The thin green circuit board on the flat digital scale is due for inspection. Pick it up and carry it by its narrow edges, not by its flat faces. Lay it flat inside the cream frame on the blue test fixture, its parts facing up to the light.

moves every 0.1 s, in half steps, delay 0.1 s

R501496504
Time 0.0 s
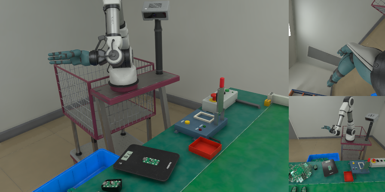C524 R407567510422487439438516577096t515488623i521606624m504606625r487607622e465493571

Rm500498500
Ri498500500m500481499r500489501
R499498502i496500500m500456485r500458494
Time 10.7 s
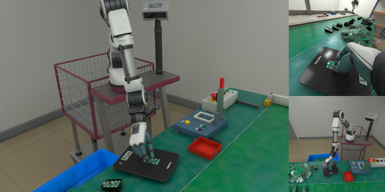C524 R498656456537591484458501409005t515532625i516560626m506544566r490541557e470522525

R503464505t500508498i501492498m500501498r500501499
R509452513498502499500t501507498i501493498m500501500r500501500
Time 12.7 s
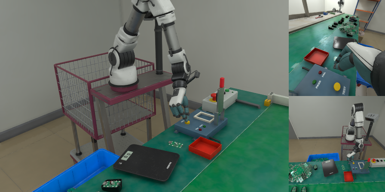C524 R539642504533591475437501422000t515540624i517552626m507543574r490540566e505508556

R488504490t500496500i499504500m499500500r500501500
R478510481500498500500t500488500i498514500m500500501r500500501
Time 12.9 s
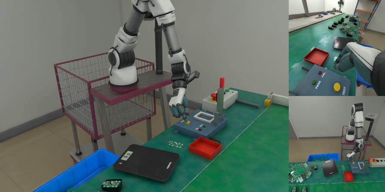C524 R538643503533591475437501422000t515539624i517552625m506543573r490540565e505508556

R471516471500494500500t500486500i498517500m500500501
R464526460499488502500i499512500
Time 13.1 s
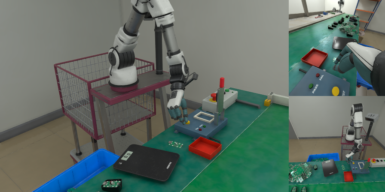C524 R536644501533591475438501421004t515533624i516560626m506543574r490540566e505509555

R453538449499484502500t500495500
R450542450499484502500
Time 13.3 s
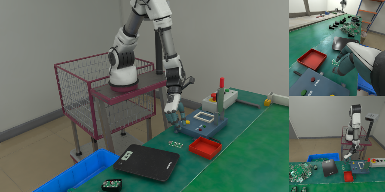C524 R530649495534591477443500418015t515526624i515568625m506543574r490540566e503512548

R458542459501486502500
R474534474
